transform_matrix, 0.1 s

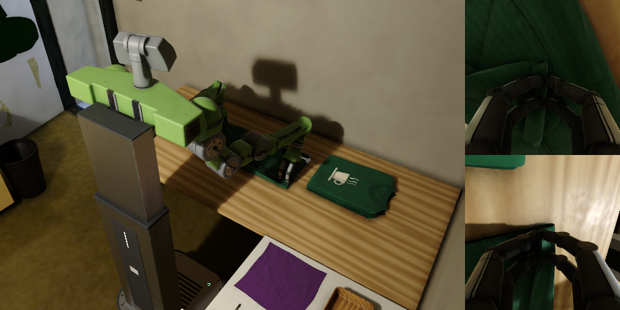R 508 -320 33, -48 0 -87, -87 0 48, 4, tips 18 -11 145, 18 8 144, -18 9 144, -18 -9 144. L 643 159 29, 0 0 -100, 82 -57 0, 3, tips 18 11 145, 18 -7 143, -18 -9 143, -18 9 144. Base. Camera -759 -900 1305, 63 44 -64, 57 -82 0
right matrix: -0.002 -0.875 -0.484 0.508 -1.000 0.004 -0.003 -0.320 0.005 0.484 -0.875 0.033; gripper: 0.004; thumb: 0.018 -0.011 0.145; index: 0.018 0.008 0.144; middle: -0.018 0.009 0.144; ring: -0.018 -0.009 0.144
left matrix: 0.567 0.824 0.004 0.643 0.824 -0.567 0.002 0.159 0.004 0.002 -1.000 0.029; gripper: 0.003; thumb: 0.018 0.011 0.145; index: 0.018 -0.007 0.143; middle: -0.018 -0.009 0.143; ring: -0.018 0.009 0.144
base: 0.000 0.000 0.000

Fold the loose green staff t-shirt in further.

right matrix: -0.002 -0.875 -0.485 0.512 -1.000 0.004 -0.004 -0.320 0.005 0.485 -0.875 0.036; gripper: 0.030; thumb: 0.018 -0.025 0.147; index: 0.018 0.025 0.147; middle: -0.018 0.025 0.147; ring: -0.018 -0.025 0.147
left matrix: 0.567 0.824 0.004 0.646 0.824 -0.567 0.002 0.157 0.004 0.003 -1.000 0.032; gripper: 0.030; thumb: 0.018 0.025 0.147; index: 0.018 -0.025 0.147; middle: -0.018 -0.025 0.147; ring: -0.018 0.025 0.147
